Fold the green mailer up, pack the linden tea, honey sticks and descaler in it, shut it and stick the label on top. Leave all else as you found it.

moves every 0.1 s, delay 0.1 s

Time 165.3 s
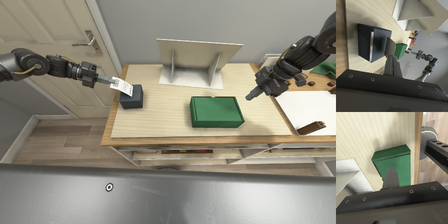C558 R586604335476597500500500400000e639522286 L432602360588547507547412504000e353553292 E502557

hold
L500499500
L500500500
hold
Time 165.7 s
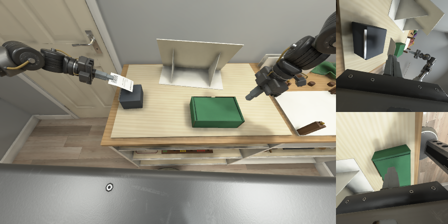C558 R586604335476597500500500400000e639522286 L432598360588547507547412504000e353550291 E502557

L514498497500500501500
R499500499 L537495493500501502500
L557493489500501503500
L564492488500501504500
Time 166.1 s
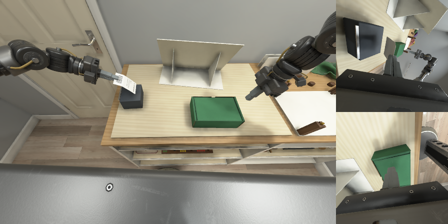C558 R586604335476597500500500400000e639522286 L442597359587549506549413503000e354550293 E502557

L563492487500501504500e519495526
L563492487500501504500e523493531
L562493487500501504500e528494533
L562493488500501504500e533495535
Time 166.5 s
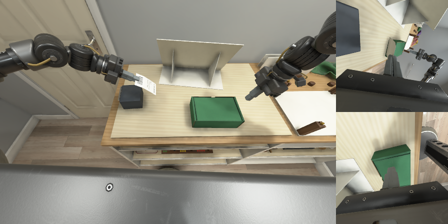C558 R586604335476597500500500400000e639522286 L467594353584554505554416503000e361549303 E502557

L562492488500501503500e537492534
L563491488500501503500
L563492487500501504500
L563492487500501504500
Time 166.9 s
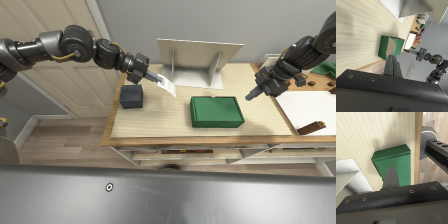C558 R586604335476597500500500400000e639522286 L493590349581558503558419502000e377546317 E502557

L563493487500501504500
L563495487500501504500
L563500487500501504500e564487521
L563504487500501504500e566489517
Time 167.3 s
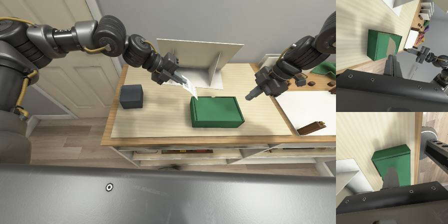C558 R586604335476597500500500400000e639522286 L519588343578563502563422501000e400542330 E502557

L561510488500501505500
L560515488500501505500
L560520488500501505500
L558521488500501504500
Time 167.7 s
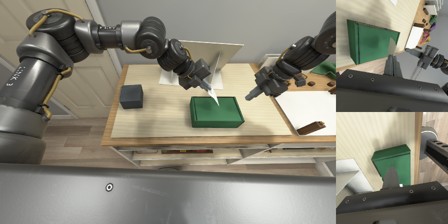C558 R586604335476597500500500400000e639522286 L544593339573568500568427500000e428540335 E502557

L546517490500501504500
L524509495
L505502500501499500500
hold
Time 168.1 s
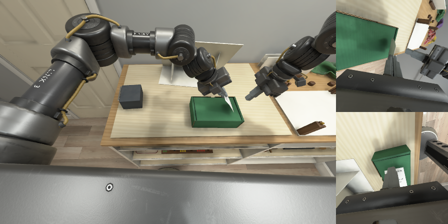C558 R586604335476597500500500400000e638522287 L559599335570571499571430500000e448542334 E502557

hold
hold
hold
hold
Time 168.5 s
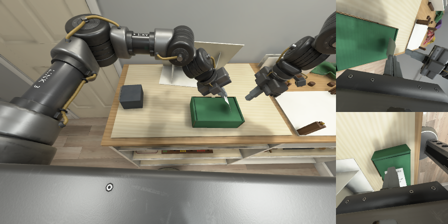C558 R586604335476597500500500400000e639522286 L559599336571571500571429500000e448542334 E502557

R500500499 L500499500
hold
hold
hold
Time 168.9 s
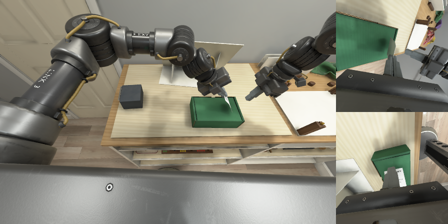C558 R586604335476597500500500400000e639522286 L559599336571571500571429500000e448542334 E502557

R492504500 L498515499
R484509500 L494528499500501500500e495517502
R479512500 L488533499e491519502
R479511501 L485527501
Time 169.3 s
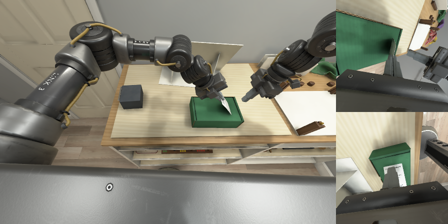C558 R582607335476597500500500400000e638523289 L558607335570571499571430499000e447547335 E502557

R479512500 L485525499
R480510500 L488521499
R480512499 L490521500
R481513500 L493518500500500500524
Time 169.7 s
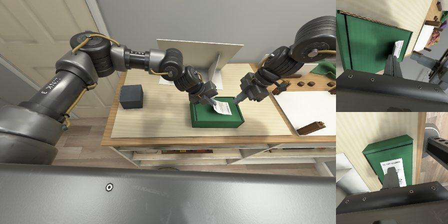C558 R573612335476597500500500400000e633525295 L552617335571571499571429499000e442554335 E502557

R484520500 L496511500
R488527500
R493527500
R498520500e498508505
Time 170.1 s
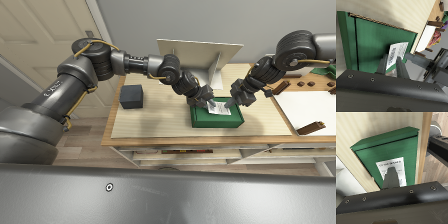C558 R568620335476597500500500400000e631529300 L551619335571571500571429499024e441556335 E502557

R500510500
L498500499
L489498500
L478493501499500500540
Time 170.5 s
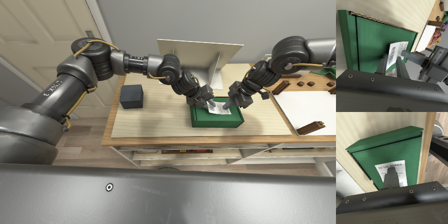C558 R568622335476597501500500400000e630530301 L551619335571571500571429499024e441556336 E502557

L470482500500500500540
R501507500500500498500 L466474497500500500540
R500508500499500487500 L459477493500500500540e458479499
R500507500499500476500 L450484491499500501536
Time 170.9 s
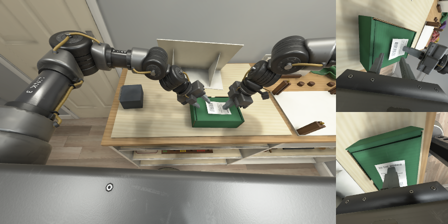C558 R568623335478597501500501400000e630530302 L538611334571571500571429499051e430552336 E502557

R500498500499500479500 L445489491
R498489500 L443490490
R490489500 L446488488
R482496498 L448487486e443490481
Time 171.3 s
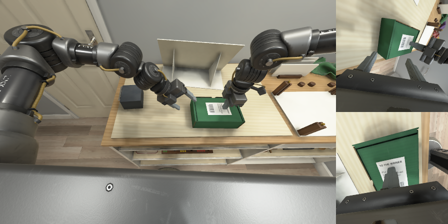C558 R568620335500600500500500400000e617523310 L516607329570571500571430500080e410547332 E502557

R483509498 L446488487500501500500e444490476
R490515501 L447491490e447490474
R497514501 L465496494e467496482
R499505501 L488496498
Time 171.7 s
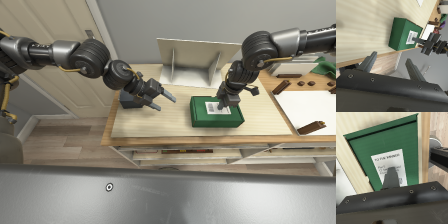C558 R562623335500600500500500400000e612524314 L495602325571571500571429499080e387543324 E502558

R500497500
R497488500
R487488501
R477495500
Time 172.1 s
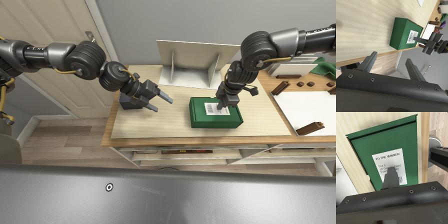C558 R560622335499600500500500400000e611524314 L493603324570571499571430500080e383544321 E502557

R481509499
R492516500
R500513501
R501504500
